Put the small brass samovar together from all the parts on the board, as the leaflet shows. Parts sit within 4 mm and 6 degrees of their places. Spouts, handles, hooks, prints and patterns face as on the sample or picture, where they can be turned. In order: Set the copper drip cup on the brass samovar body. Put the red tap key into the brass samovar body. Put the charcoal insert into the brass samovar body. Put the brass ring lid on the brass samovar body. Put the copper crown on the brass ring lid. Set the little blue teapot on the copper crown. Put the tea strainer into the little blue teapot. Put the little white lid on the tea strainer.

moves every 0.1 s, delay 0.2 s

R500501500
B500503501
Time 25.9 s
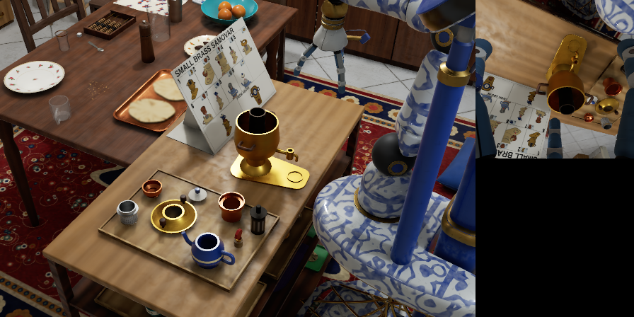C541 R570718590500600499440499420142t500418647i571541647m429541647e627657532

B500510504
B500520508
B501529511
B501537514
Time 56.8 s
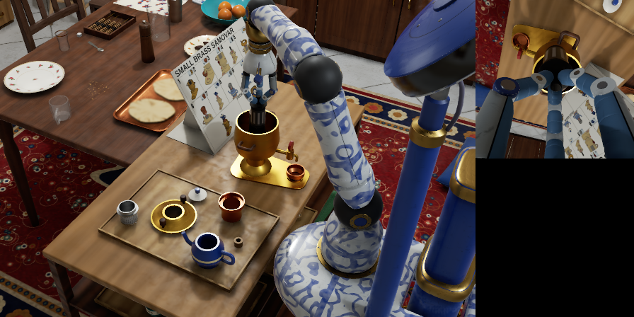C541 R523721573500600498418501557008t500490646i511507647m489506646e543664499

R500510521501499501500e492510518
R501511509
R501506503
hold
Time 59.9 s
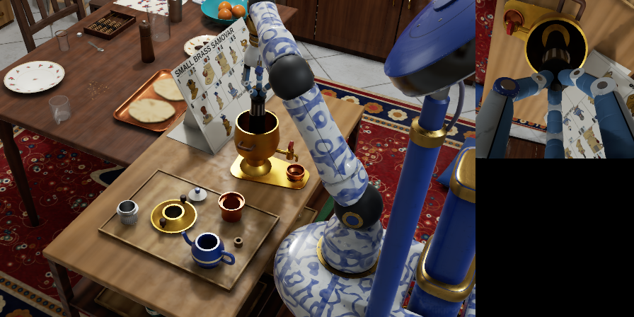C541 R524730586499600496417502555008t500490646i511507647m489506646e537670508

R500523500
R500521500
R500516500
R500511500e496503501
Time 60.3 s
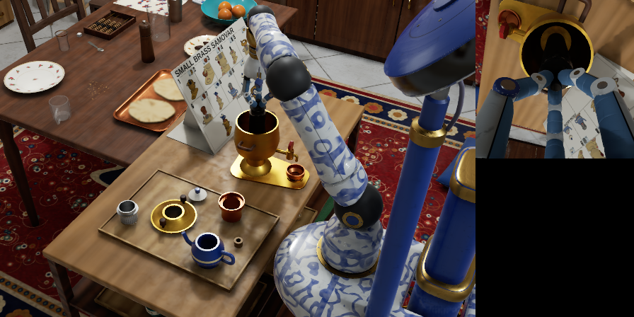C541 R523741586499600496417502555008t500490647i511507647m489506646e535671509

hold
R500502500
hold
hold
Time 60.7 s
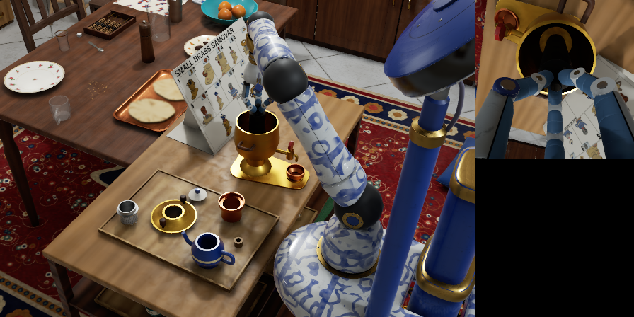C541 R523743586499600496417501555007t500490647i511507647m490506646e534672509

Rt500508496i490493494m510495494
R500502500499499500500t500503499i496498498m504498498
Rt500499500i501500500m499500500
Rt500499500i501501500m499501500
Rt500498500i501501500m499501500
R500501500t500498500i502501500m498501500
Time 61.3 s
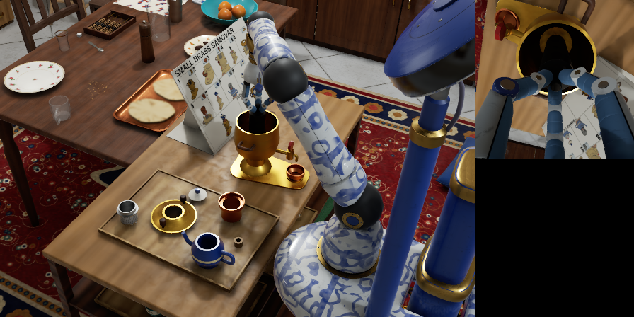C541 R523743586499600495416502555010t500488647i512508647m488507646e534672509

R500494500501500500500t500493500i505502500m495503500
R500486499501501500500t500488500i509505500m490505500
R497481495t500485500i513507500m487508501
R492483491t500483500i515508500m484509501
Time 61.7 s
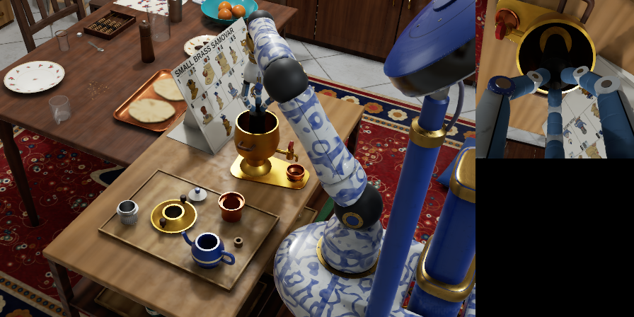C541 R523741586499600496416502555019t500483647i515509647m485509646e534672509

R481493482t500483500i516509500m484509500
R472505473500499500500t500483500i516509500m484509500
R466516468501498500500t500483500i516509500m484509500
R465522467t500482500i516509500m483510500e493498476
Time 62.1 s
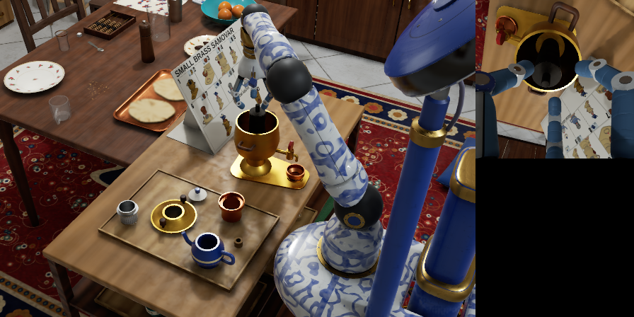C541 R516737579499600496416501555065t500459647i535520647m465520647e535669502

R465526467500499500500t500482499i516510499m483510499e491501477
R465528467500499500500t500482499i516510499m484509499e491502480
R465528468500498501500t500484500i516509500m484509500e491503481
R465528468500498501500t500483500i516509500m485509500
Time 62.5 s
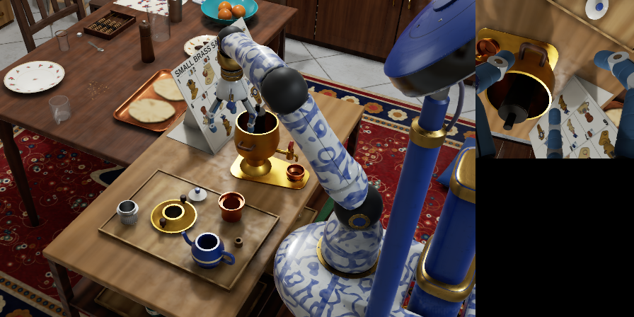C541 R503745567500600497416501554105t500439647i552530647m447531647e532669495

R466529468t500489500
R466529467501499500500t500494500m496502500
R466529467501498500500t500498500
R466529468
